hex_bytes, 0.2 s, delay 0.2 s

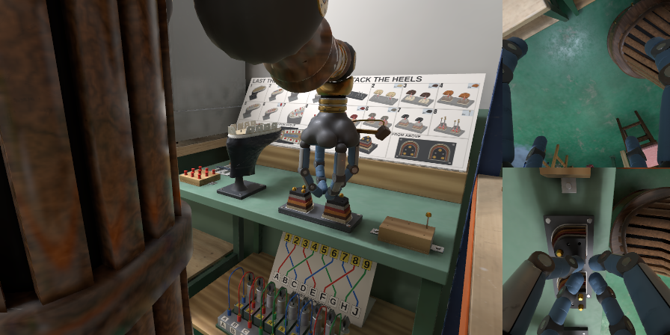R 176 234 650, 0 100 0, -99 0 -14, 17, tips 0 -18 179, 18 0 179, 0 19 179, -18 0 179. L -452 45 813, 0 100 0, 95 0 -30, 195, tips 0 110 179, 110 0 179, 0 -110 179, -110 0 179. Base. Camera 321, 0 27 96, 100 0 0

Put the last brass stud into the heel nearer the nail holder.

8048017FE800800800E8280080E7F38008008008008008008008008007FA8007FE800800800000800800800800800800800800800800800800800800800
